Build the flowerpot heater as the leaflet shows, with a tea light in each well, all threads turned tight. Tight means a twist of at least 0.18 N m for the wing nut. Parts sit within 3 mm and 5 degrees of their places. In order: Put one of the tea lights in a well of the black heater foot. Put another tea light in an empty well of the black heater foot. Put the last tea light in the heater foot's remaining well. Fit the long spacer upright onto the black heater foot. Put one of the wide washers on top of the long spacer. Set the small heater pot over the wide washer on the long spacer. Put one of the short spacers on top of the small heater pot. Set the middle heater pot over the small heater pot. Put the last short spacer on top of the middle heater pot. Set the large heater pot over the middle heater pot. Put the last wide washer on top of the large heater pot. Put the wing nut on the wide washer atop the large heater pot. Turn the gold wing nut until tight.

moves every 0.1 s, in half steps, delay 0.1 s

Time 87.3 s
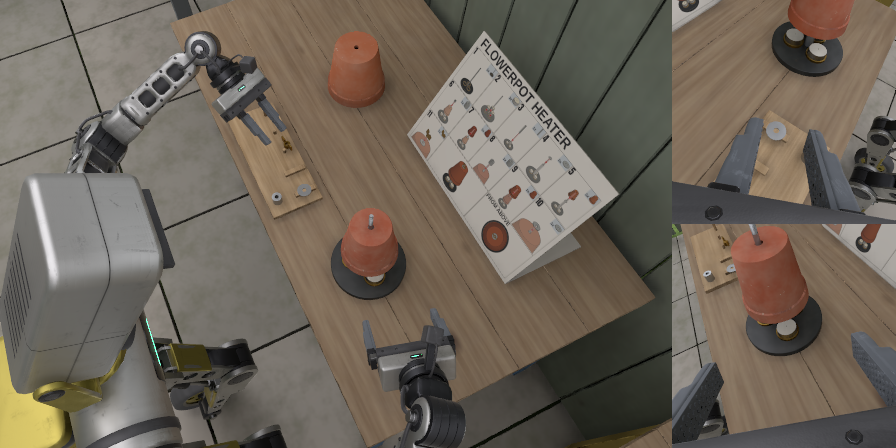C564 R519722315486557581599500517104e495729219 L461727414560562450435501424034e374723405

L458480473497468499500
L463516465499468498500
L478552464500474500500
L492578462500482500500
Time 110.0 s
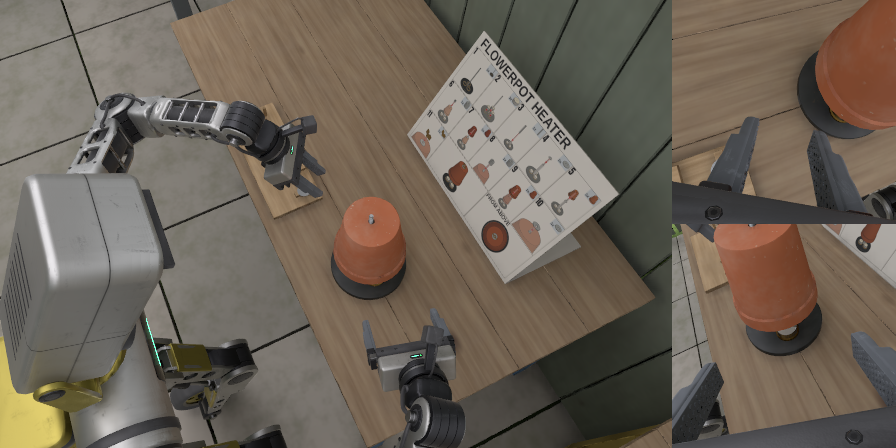C564 R519722315487557581599500516104e495730219 L484734388553585495492499400041e389711412

L468566551501482530500
L472560545502484527500
L478544532503490520500
L486526520502494512500
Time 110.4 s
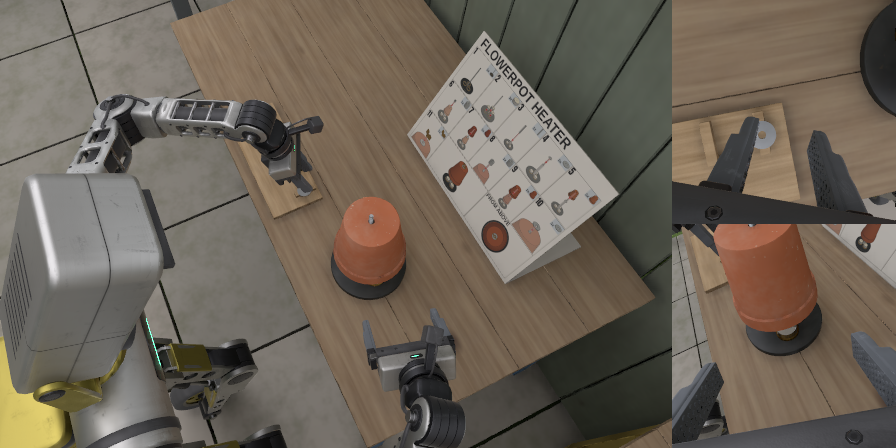C564 R519722315487557581599500516104e495729219 L477749400533594501505499400041e389712412

L495512508
L499504503
hold
L500500500500498500500
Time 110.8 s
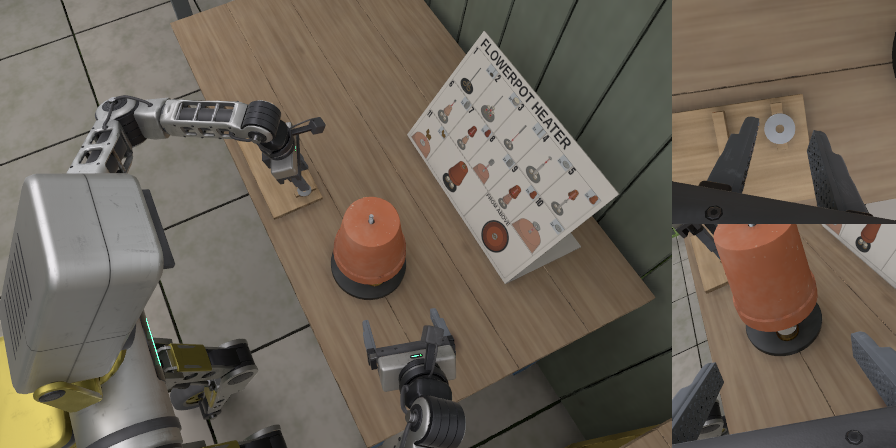C564 R519722315487557581599500516104e495729219 L475752402528596502507500400041e389712412

hold
hold
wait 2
L502498499
hold
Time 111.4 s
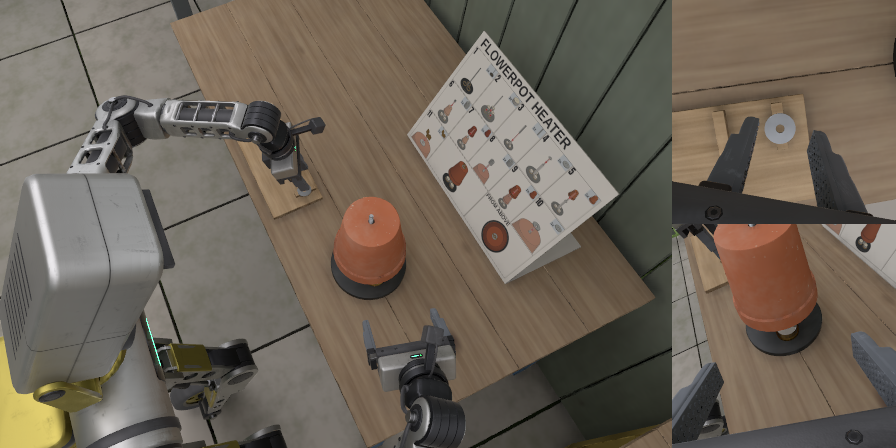C564 R519722315487557581599500516104e495729219 L475752402528596503508500400041e389712412

L500498500
hold
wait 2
L503520501
L504538500
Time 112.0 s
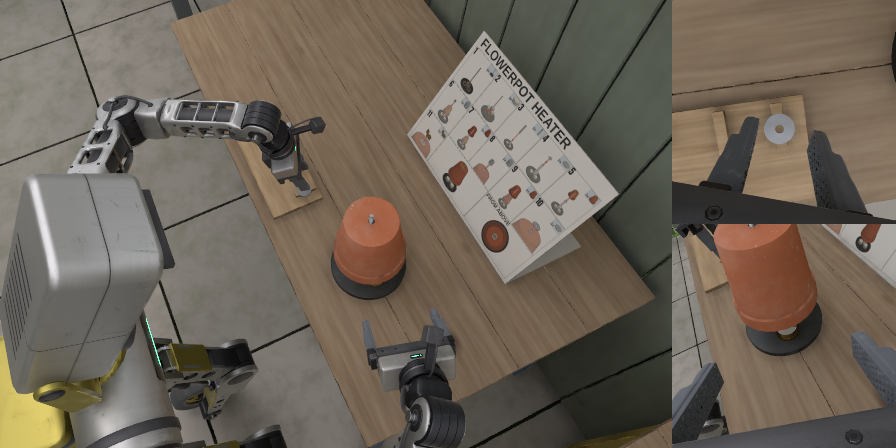C564 R519722315487557581599500516104e495729219 L475752402528596503508500400041e390712412

L504538500
L502526499
L502522499
L500522500
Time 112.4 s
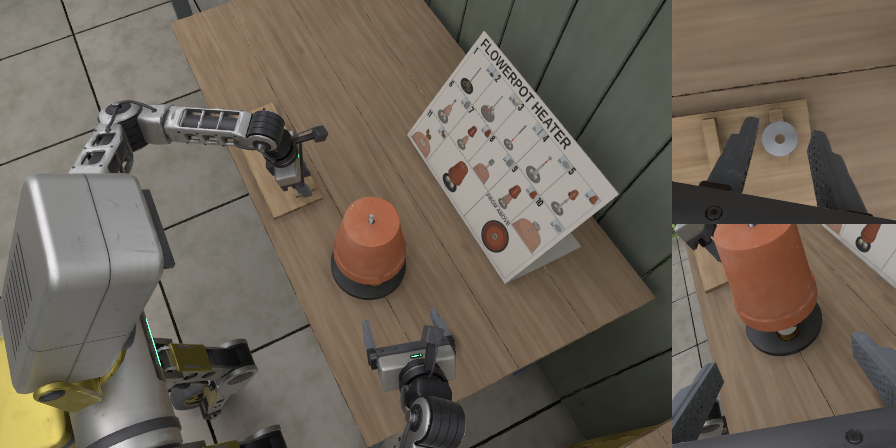C564 R519722315487557581599500516104e495729219 L476760402528596503508500400041e390715411

L500522500
L500518500
L500512500
hold
